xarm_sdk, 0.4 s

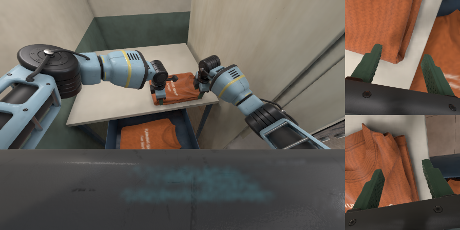R 615 -154 218, 22 3 -97, -95 -20 -22, 57. L 566 70 219, 22 4 -97, -96 -19 -23, 60. Base. Head 0 54. Camera 94 0 714, 58 0 -81, 0 -100 0
right.set_servo_cartesian([615.3, -154.4, 217.9, -167.2, -0.7, -78.2])
right.set_gripper_position(443)
left.set_servo_cartesian([566.4, 69.6, 219.4, -166.8, -0.1, -78.8])
left.set_gripper_position(460)
base.move(0.0, 0.0, 0.0)
head.move(0.0, 54.4)

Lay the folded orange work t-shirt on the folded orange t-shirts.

right.set_servo_cartesian([629.8, -153.5, 183.7, -165.9, -0.7, -78.6])
left.set_servo_cartesian([579.0, 69.3, 184.4, -165.6, 0.1, -79.2])
left.set_gripper_position(439)
head.move(0.1, 54.4)
